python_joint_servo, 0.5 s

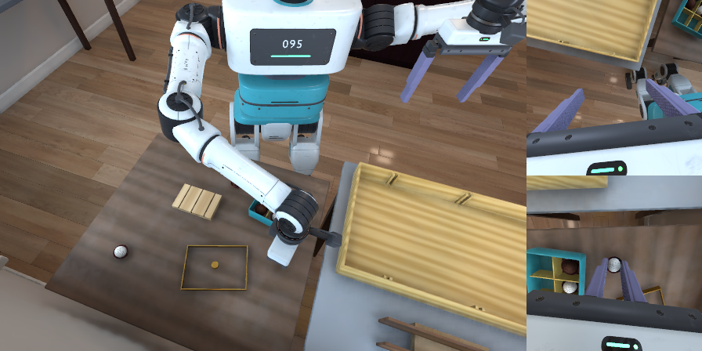R joints 88 4 -98 56 -87 82 -7, 560 -25 31, 0 0 -100, 86 -52 0, 26. L joints 148 74 -106 121 -54 115 -126, 280 329 309, 0 0 -100, 0 -100 0, 128. Torso joints 318. Base. Camera 774 -105 735, -55 4 -84, 4 100 2
right.servo_j([1.539, 0.077, -1.714, 0.981, -1.516, 1.433, -0.127])
right.gripper.move(0.026)
left.servo_j([2.589, 1.293, -1.845, 2.119, -0.934, 2.014, -2.205])
left.gripper.move(0.128)
torso.move(0.318)
base.move(0.000, 0.000, 0.000)

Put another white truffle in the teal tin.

right.servo_j([1.622, 0.127, -1.657, 1.145, -1.353, 1.525, -0.021])
right.gripper.move(0.025)
left.servo_j([2.592, 1.289, -1.843, 2.112, -0.930, 2.018, -2.206])
torso.move(0.316)
